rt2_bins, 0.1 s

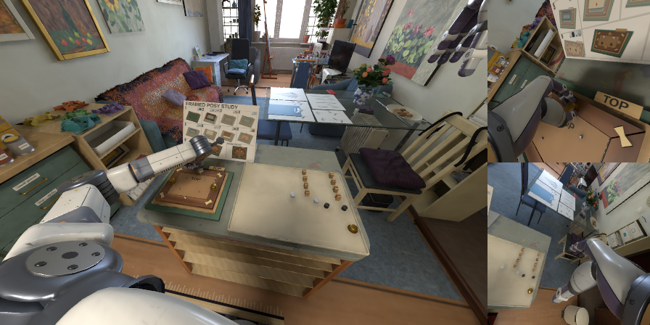R 592 -161 543, 0 0 -100, 100 0 0, 96, tips 15 -12 123, 21 106 124, 4 106 125, -13 107 122, -28 104 102. L 545 467 59, 0 0 -100, -36 -93 0, 16, tips 15 -31 124, 24 -61 126, 6 -63 125, -10 -40 62, -21 -39 56. Base. Head 25 41. Camera 127 35 599, 68 32 -66, 42 -91 0

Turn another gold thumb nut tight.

0 128 128 128 128 128 128 0 128 128 128 128 128 128 128 128 128 128 128 128 128 128 128 128 128 128 128 128 86 253 128 128 128 128 128 128 128 128 128 128 128 127 128 128 128 128 128 128 128 128
